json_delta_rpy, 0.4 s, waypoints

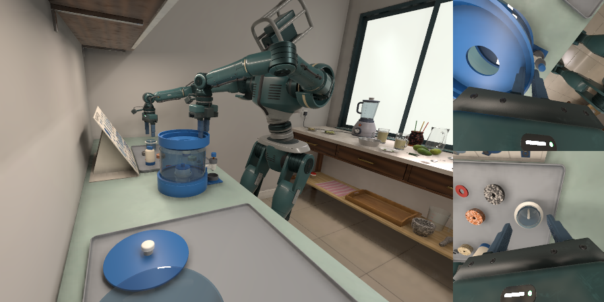R 488 -560 107, 0 0 -100, 8 -100 0, 72. L 457 -4 211, -1 0 -100, -100 -8 1, 14. Base. Camera 920 743 407, -59 -75 -28, -79 60 6

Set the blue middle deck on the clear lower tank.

{"right": {"position": {"x": -0.2, "y": 0.2, "z": 0.2}}, "left": {"position": {"x": -0.4, "y": -14.9, "z": -9.6}, "rotation": {"roll": -0.1, "pitch": -0.6, "yaw": 0.0}, "grip": 0.00}}
